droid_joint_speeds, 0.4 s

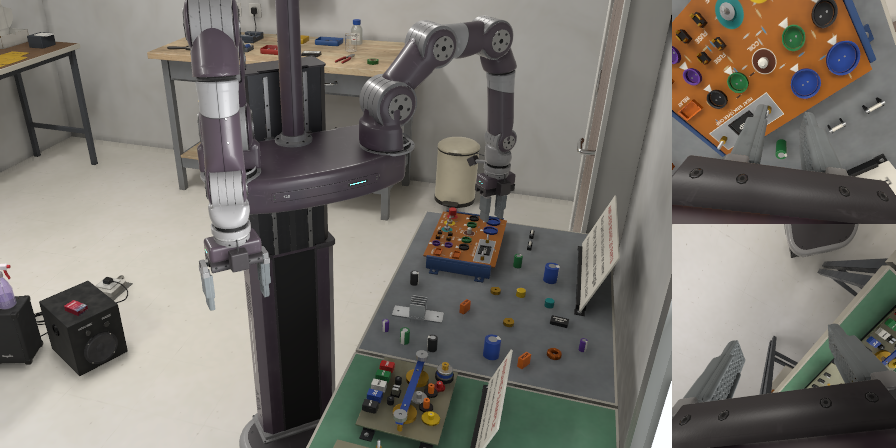R joints 15 16 29 123 0 12 -16, 320 -260 245, 0 0 -100, 0 100 0, 94. L joints 92 43 35 94 -2 7 -91, 45 530 110, 0 0 -100, 0 100 0, 38. Torso joints 911. Base. Camera 1322 -490 938, -81 35 -47, 40 91 -1

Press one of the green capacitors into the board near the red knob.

[0.00, 0.00, 0.00, 0.00, 0.00, 0.00, 0.00, 0.00, -0.55, 0.32, -0.06, -0.31, -0.01, 0.05, 0.56, 0.60, 0.000, 0.000, 0.000, 0.000]
